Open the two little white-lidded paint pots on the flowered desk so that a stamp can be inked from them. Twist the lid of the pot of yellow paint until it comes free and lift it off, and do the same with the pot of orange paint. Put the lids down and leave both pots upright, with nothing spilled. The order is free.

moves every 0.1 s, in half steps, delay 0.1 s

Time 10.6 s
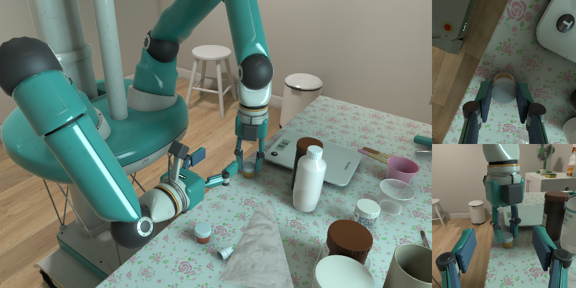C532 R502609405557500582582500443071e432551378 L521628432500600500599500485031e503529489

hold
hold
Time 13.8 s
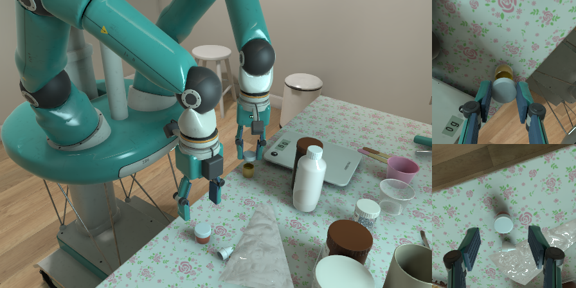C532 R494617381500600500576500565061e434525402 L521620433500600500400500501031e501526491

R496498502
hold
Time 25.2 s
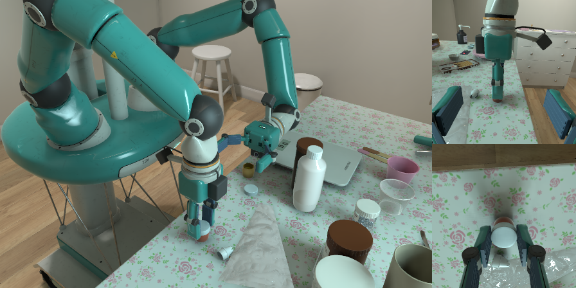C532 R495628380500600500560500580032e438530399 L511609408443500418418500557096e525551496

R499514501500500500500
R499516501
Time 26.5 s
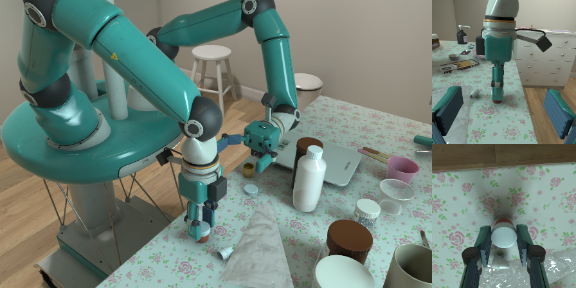C532 R495629380501600500551500586032e438530398 L511609408443500418418500557096e525552496

R499516501500388500500
R499516501500386500500
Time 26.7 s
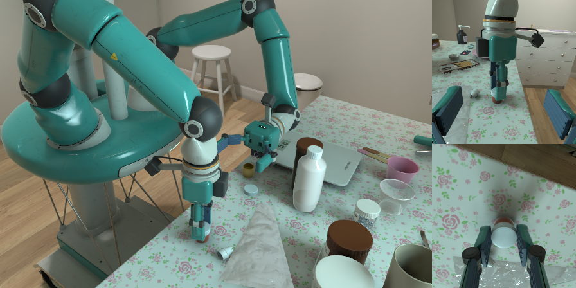C532 R495629379500600500514500599032e439530398 L511609408443500418418500557096e525552496

R499516501499386501500
R499516501500388503500
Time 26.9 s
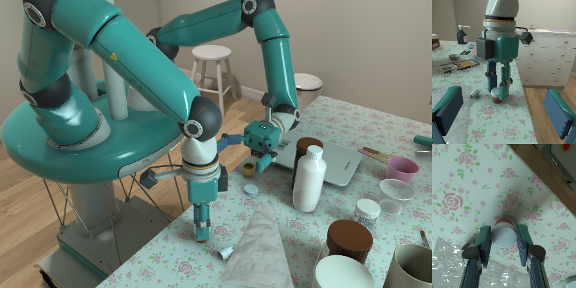C532 R495629379501600500463501593032e438530398 L511609408443500418418500557096e525552496

R499516501501388501500
R499516501501386501500
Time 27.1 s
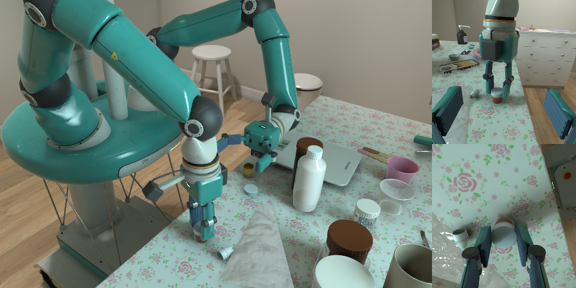C532 R495629379500600499437501578032e439530398 L511609409443500418418500557096e525552496

R499516501500386500500
R499518501500386500500
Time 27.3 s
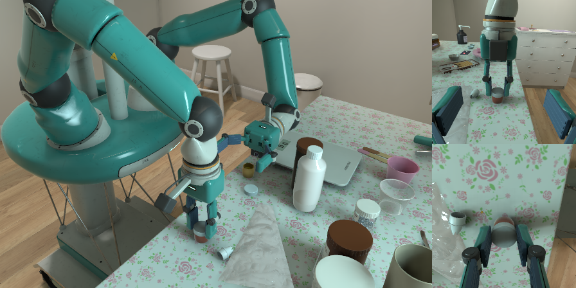C532 R495628379500600500407500536032e438530398 L511609408443500418418500557096e525552496

R497518503501388501500
R497518503500388503500 L500500497
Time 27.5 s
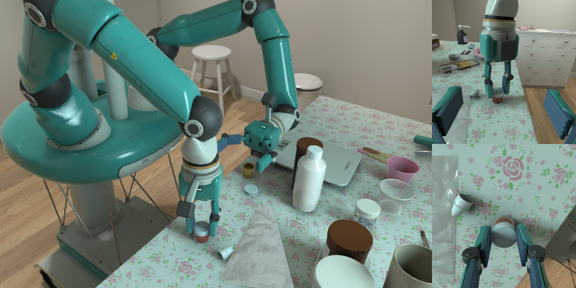C532 R495628379501600500400501506032e438530398 L511609409443500418418500557096e525552496

R497518503500386503500
R496518502501386501500
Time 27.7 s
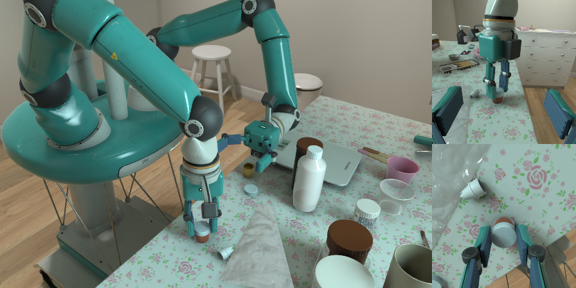C532 R495628379500600500406500467032e439530398 L511609408443500418418500557096e525552496

R496516502501394501500
R496504502501432501500
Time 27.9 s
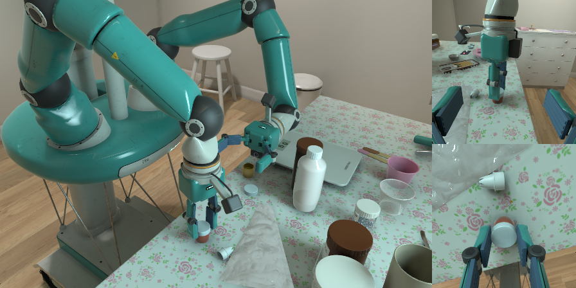C532 R495628379500600500427500431032e439530398 L511609408443500418418500557096e525552495

R499492501
R499480501
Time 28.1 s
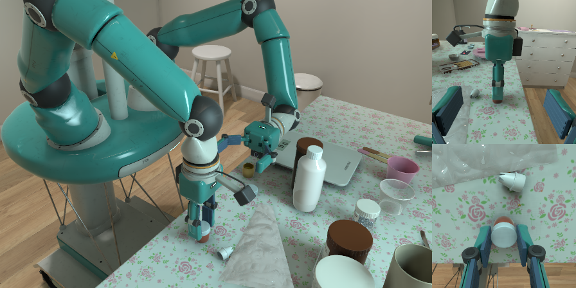C532 R495628379500600500448500414032e438530399 L512609408443500418418500557096e525552496

R499468501
R499464501
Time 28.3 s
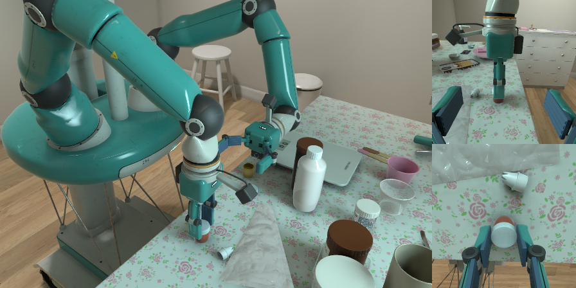C532 R495627380500600500450500413032e438529399 L512609408443500418418500557096e525552496

R500466500
R500478500
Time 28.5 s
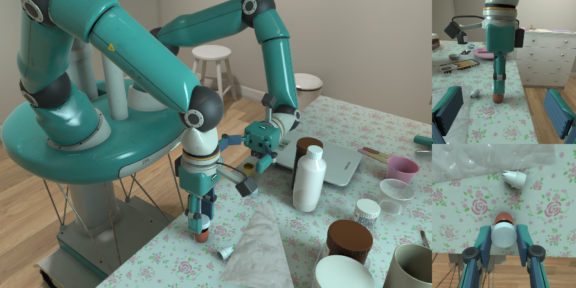C532 R495623380500600500450500413032e437528400 L512609408443500418418500557096e525552496

hold
hold
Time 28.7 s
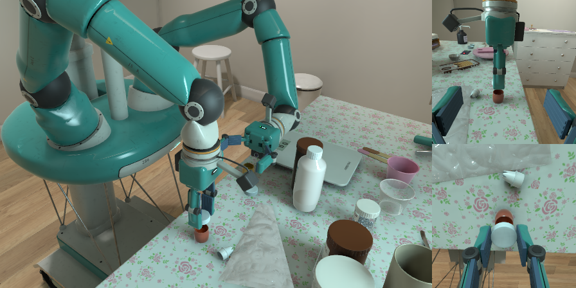C532 R495621380500600500450500413032e436527400 L512609408443500418418500557096e525552496

hold
R484498485500504500500
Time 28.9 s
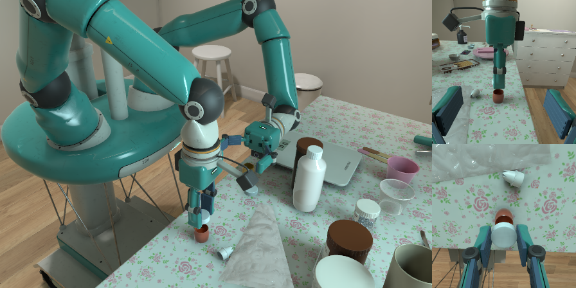C532 R495621380500600500450500413032e436527400 L512609408443500418418500557096e525552496

R469500472500508500500
R462506465500510500500
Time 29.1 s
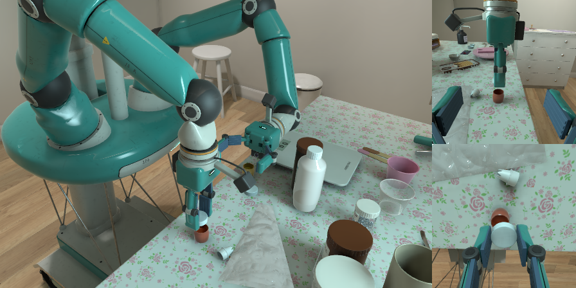C532 R493621377500600500449500414032e435527400 L512609408443500418418500557096e525552496

R463516466500510500500
R468528470500510500500
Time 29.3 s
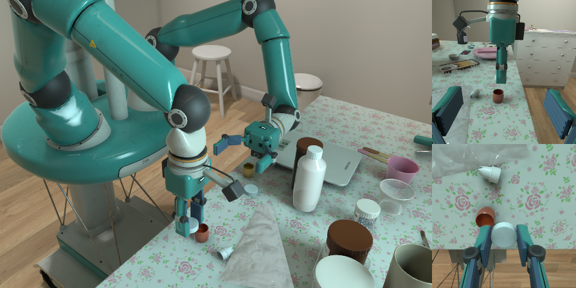C532 R489622374500600501445500416032e433527398 L512609408443500418418500557096e525552496

R473538476497510500500
R481540482497510500500
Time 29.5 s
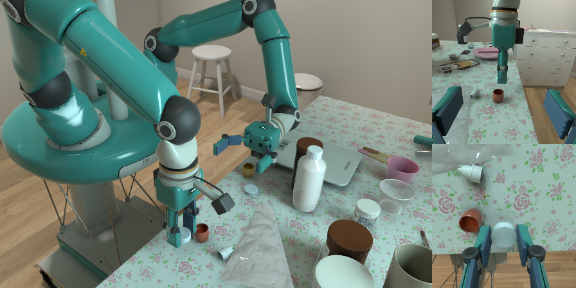C532 R486626370500600501442500418032e431528396 L512609408443500418418500557096e525552496

R490536491500508500500
R494526495
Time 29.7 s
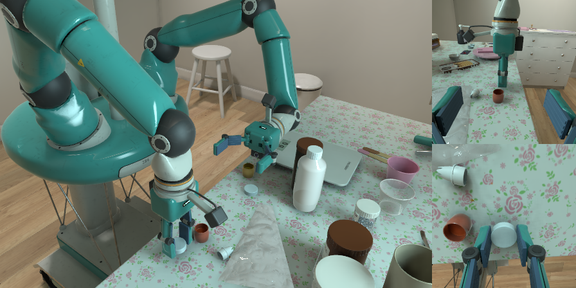C532 R484630369500600500439500420032e431530394 L512609408443500418418500557096e525552496

R496514499500502500516
R499504501
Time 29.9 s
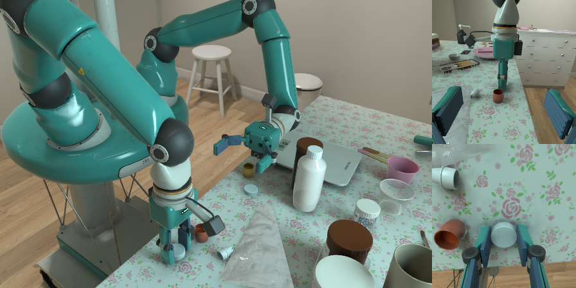C532 R484633368500600500438500421032e432531393 L512609408443500418418500557096e525552496

R499500501
hold
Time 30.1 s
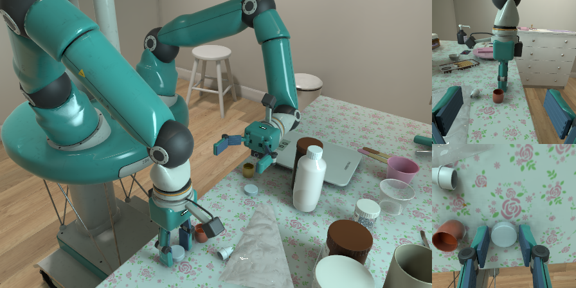C532 R484634368500600500438500421044e432532393 L512609408443500418418500557096e525552496

hold
hold
R499472501
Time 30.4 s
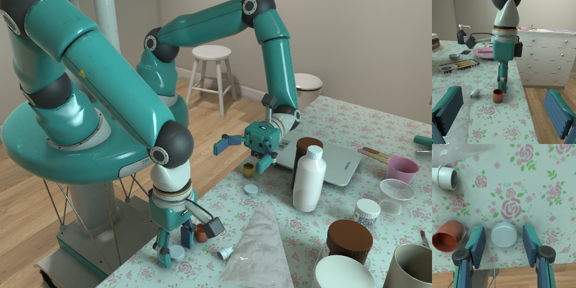C532 R484634368500600500438500421048e432532393 L512609408443500418418500557096e525552496

R496446502500500500540
R493430505499500499540
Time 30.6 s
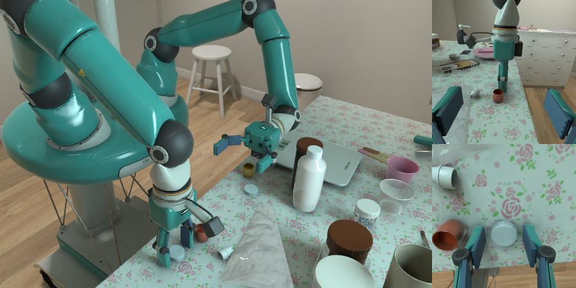C532 R484632368500600500438500421048e432531393 L512609408443500418418500557096e525552496

R490424507500500500540
R489422509500500500540
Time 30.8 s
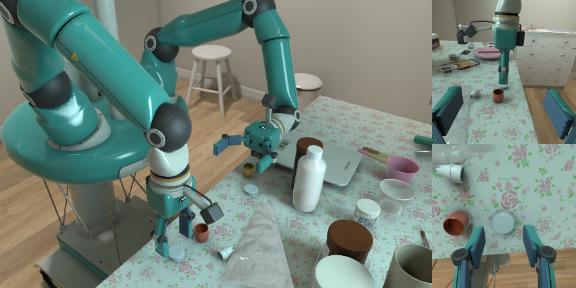C532 R483625369500600500438500421052e429527395 L512609408443500418418500557096e525552496

R489424509500500500533
R488436510
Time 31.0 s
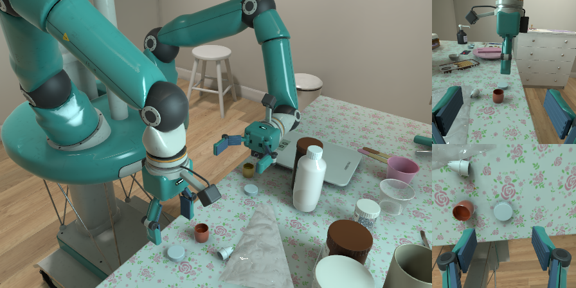C532 R482616369500600500438500421076e425523398 L512609408443500418418500557096e525552496

R488452508
R492472506
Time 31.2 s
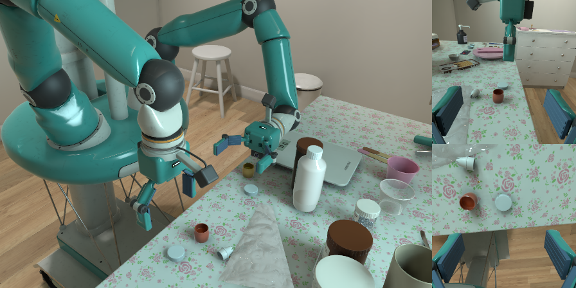C532 R481609370500600500438500421096e423521401 L512609408443500418418500557096e525552495

hold
hold
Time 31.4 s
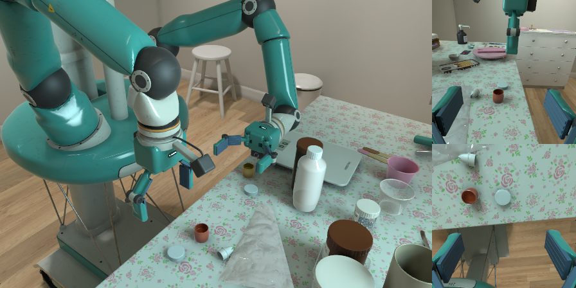C532 R480606371500600500438500421096e421519402 L512609408443500418418500557096e525552495

hold
R499498499
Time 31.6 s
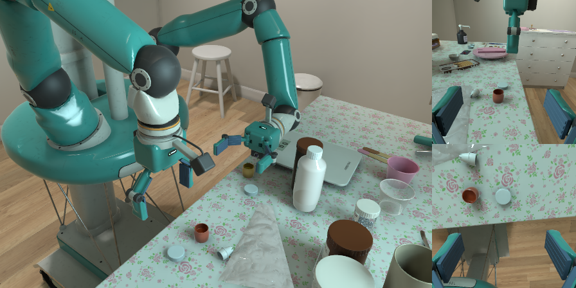C532 R480606371500600500438500421096e421519402 L512609408443500418418500557096e525552496

hold
hold
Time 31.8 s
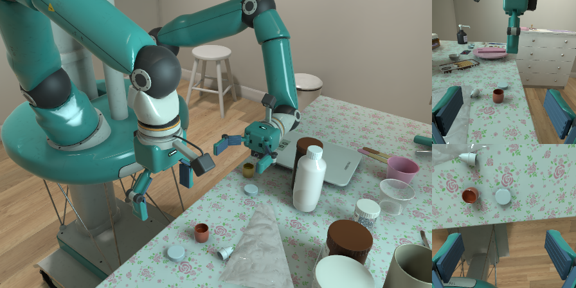C532 R480606371500600500438500421096e421519402 L512609408443500418418500557096e525552496

hold
hold
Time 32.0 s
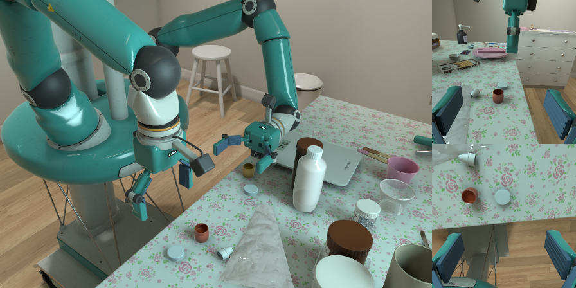C532 R480606371500600500438500421096e421519402 L512609408443500418418500557096e525552496

hold
hold
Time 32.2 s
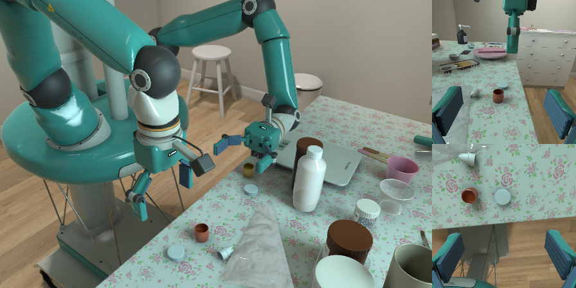C532 R480606371500600500438500421096e421519402 L512609408443500418418500557096e525552496

hold
hold
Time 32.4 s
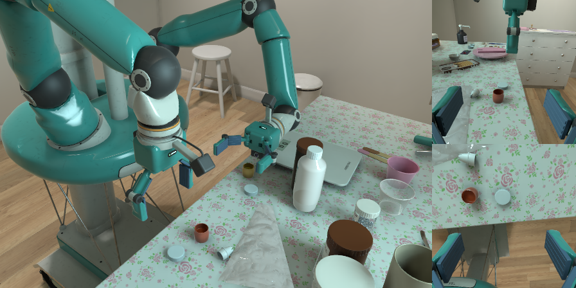C532 R480606371500600500438500421096e421519402 L512609408443500418418500557096e525552496

hold
hold
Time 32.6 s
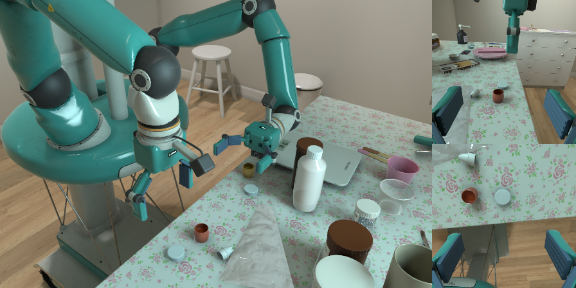C532 R480606371500600500438500421096e421519402 L512609408443500418418500557096e525552496

done
